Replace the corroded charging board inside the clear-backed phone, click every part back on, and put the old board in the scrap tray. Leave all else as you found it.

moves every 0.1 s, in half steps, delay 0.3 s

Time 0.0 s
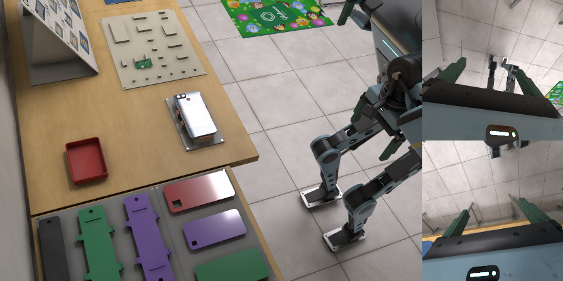C551 R597654492500600500537500407110e570636554 L612677400500600501464499593110e649656341

hold
B503500500
B510499500
B521498500
B532497500
B541497499
B548497499
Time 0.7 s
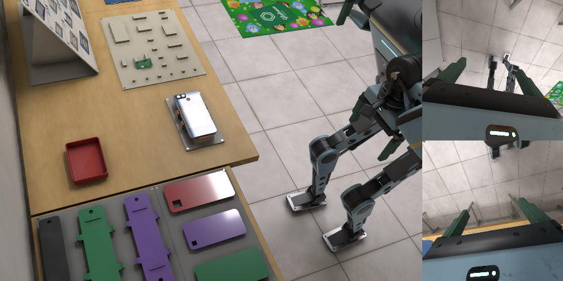C551 R593654491500600500537500407110e566636553 L608676399499600500464499593110e644656339

B555496500
B561495500
B564495499
B566495499
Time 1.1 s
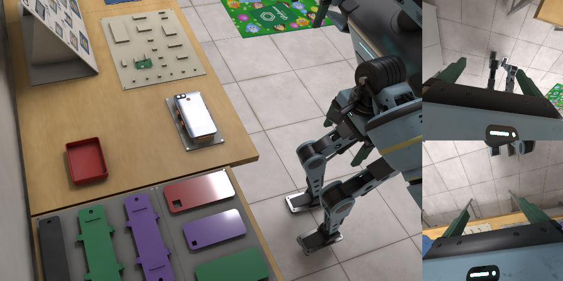C551 R573654484500600500537500407110e546636547 L588677393499600500464499593110e624656333

B566495500
B565495500
B562495499
B558495499
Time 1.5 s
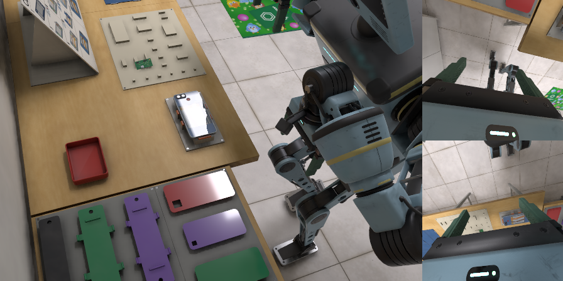C551 R541655475500600500537500407110e518636539 L556677383500600501464499593110e596656325

B551496500
B543496500
B535497500
B526498500
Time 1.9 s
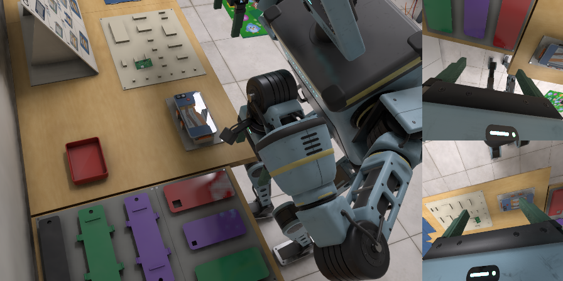C551 R518655468501600500537500407110e494636532 L532677377500600501464499593110e571656318

B516499500
hold
hold
hold
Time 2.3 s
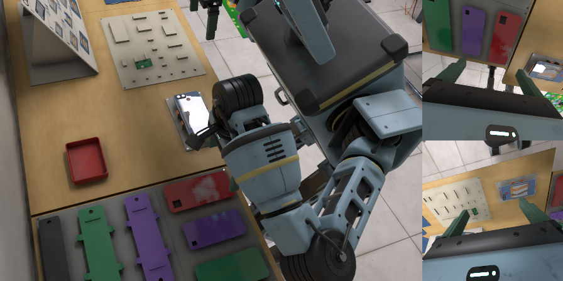C551 R508655465501600500537500407110e482636528 L522677374500600501464499593110e560656314

hold
hold
hold
hold
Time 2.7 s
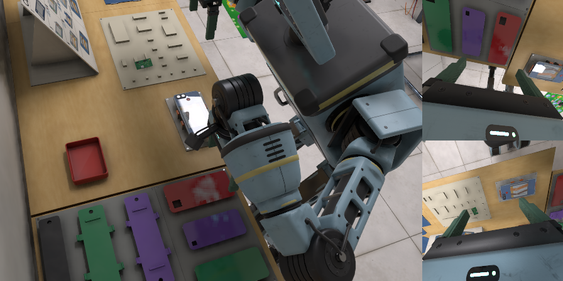C551 R509654466500600500537500407110e482636528 L523677374500600500464499593110e560656314

L501500496
L509500475e535486480
L520500450e564472468
L530498426e594470461
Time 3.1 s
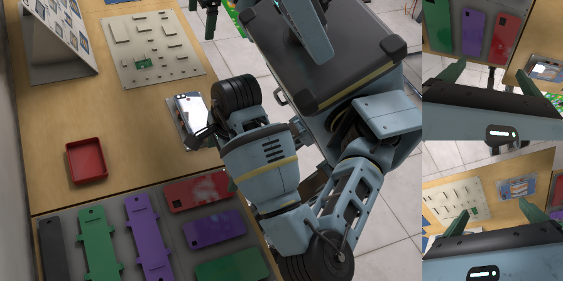C551 R509654465500600500537500407110e482636528 L523677374500600500464499593110e560656314

L536500411e611472463
L538500405e613486468
L537500407e599502478
L530500421e573516486
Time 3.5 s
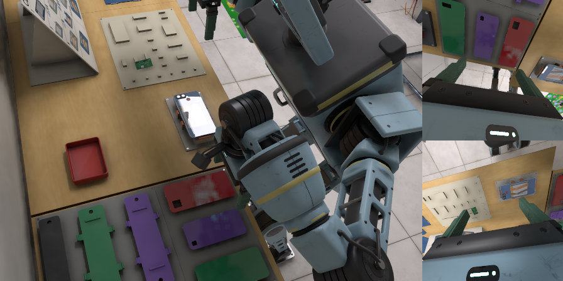C551 R509654465500600500537500407110e482636528 L529677359499600500464499593110e579650306

L523500440e549512494
L511500468e527506497
L504498489
hold
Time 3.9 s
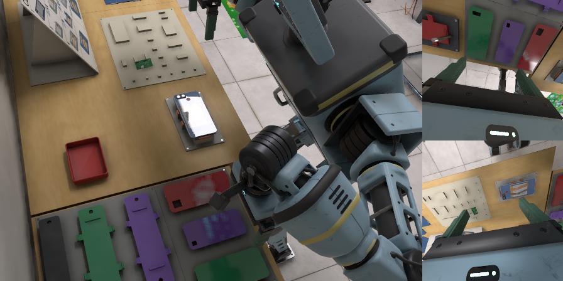C551 R509655465500600500537500407110e482636528 L536677340499600501464499593110e597652303

hold
hold
E498504
E496508
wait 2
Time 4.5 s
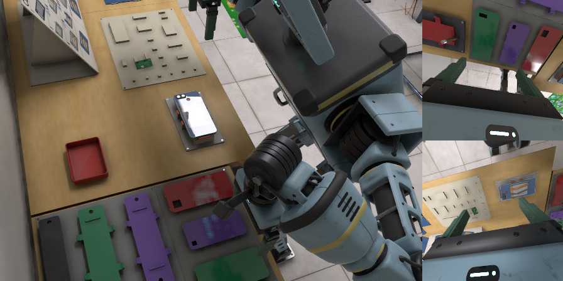C551 R509654465500600500537500407110e482636528 L536677340499600500464499593110e598652303

hold
hold
hold
hold
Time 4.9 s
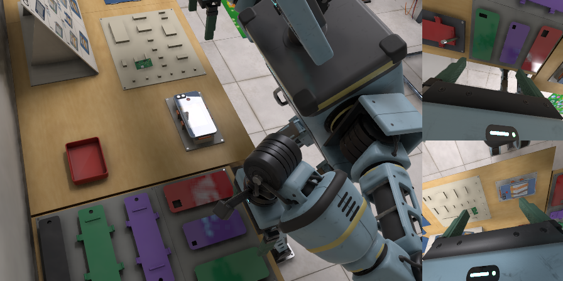C551 R509654465500600500537500407110e482636528 L536677340499600500464499593110e598652303

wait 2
R501502498500502500500
R499504496500506500500
R497508490500512500500
R497514484500520500500
R497520478501528498500
R494524473501534498500e489512482
R493528470500540500500e487516475
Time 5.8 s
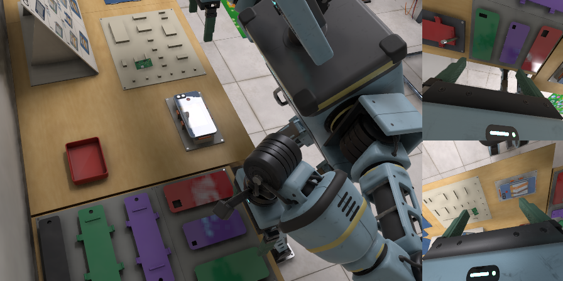C551 R508656464500600500530500405110e482636527 L536677340499600500464499593110e598652303

R494534466500544500500
R495538465500548500500
R496542463502552501500e491510471
R498544461502554501500e489514471
